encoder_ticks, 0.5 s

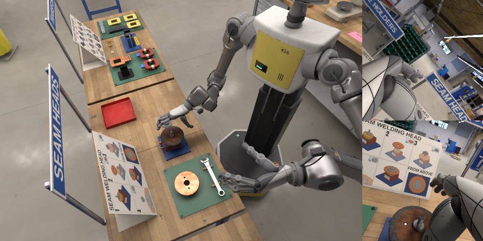R joints 4 13 -28 122 -23 -83 68, 557 -204 144, 32 16 -93, 81 -56 18, 104, tips 6 -38 116, 25 142 113, 7 137 115, -12 139 111. L joints 28 62 -11 123 71 -31 99, 647 225 534, 16 -99 -4, -98 -17 6, 104, tips 9 10 133, 25 -112 135, 7 -113 135, -11 -113 131. Torso joints 857. Base. Camera 927 370 1121, -35 -49 -80, -75 65 -7
2095,2196,1732,3433,1790,1100,2821,104,6,-38,116,25,142,113,7,137,115,-12,139,111,2363,2753,1927,3451,2850,1695,3173,104,9,10,133,25,-112,135,7,-113,135,-11,-113,131,857,0,0,2048

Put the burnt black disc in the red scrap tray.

2121,2192,1748,3412,1831,1061,2802,104,6,-35,118,25,137,118,7,137,118,-11,138,114,2363,2753,1927,3450,2851,1695,3173,104,9,10,133,25,-112,135,7,-113,135,-11,-113,131,857,0,0,2048
